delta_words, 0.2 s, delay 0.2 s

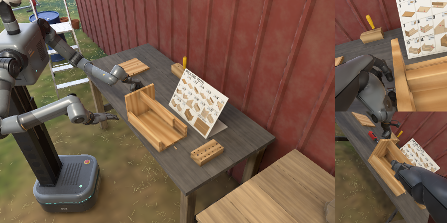R -357 962 973, 1 100 0, 56 0 83, 28, tips 58 103 74, 33 143 97, 6 153 102, -22 144 97. L -215 1097 1451, 16 96 -24, -58 -11 -81, 11, tips 17 -28 108, 26 -65 110, 6 -44 75, -13 -40 66. Base. Camera 2048, -1 66 76, 100 1 0

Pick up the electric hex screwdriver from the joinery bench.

R right 0t500500499i500500500r500500500 L left 16 up 20 away 23 open 1t500500500i500500500m500500499r500500500 B500500500
